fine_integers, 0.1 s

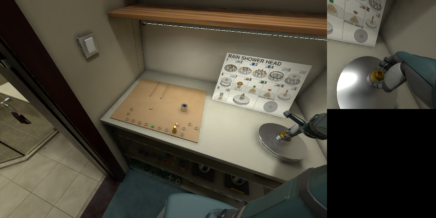R 477 -291 71, 13 11 -98, 63 -77 0, 31, tips 11 23 124, 27 69 126, 5 69 125. Base. Camera 18 192 581, 68 17 -71, 24 -97 0
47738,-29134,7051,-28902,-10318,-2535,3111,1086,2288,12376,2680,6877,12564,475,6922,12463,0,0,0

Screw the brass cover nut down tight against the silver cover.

47844,-29123,7033,-28902,-10300,-2542,1715,1784,3989,11975,2343,5987,12365,469,6207,12259,-6,0,-3
